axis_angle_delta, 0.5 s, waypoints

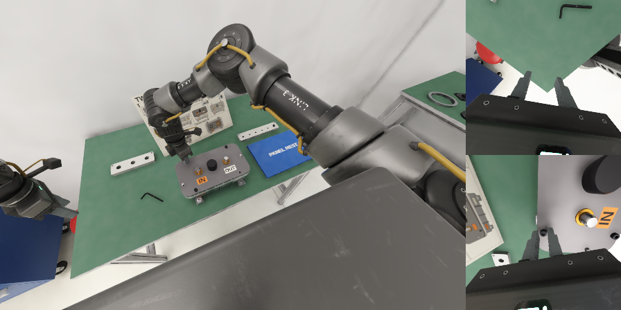R 530 23 109, 1 0 -100, -95 -32 -1, 18. L 430 380 192, 0 -1 -100, -85 -53 0, 48. Base. Camera 116 -27 667, 53 -22 -82, -38 -92 0

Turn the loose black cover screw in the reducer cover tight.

right position: 0.0 -0.1 0.0; rotation: 0.00 0.01 1.00 68.1
left position: 0.0 0.0 0.0; rotation: 0.93 0.35 -0.08 0.1
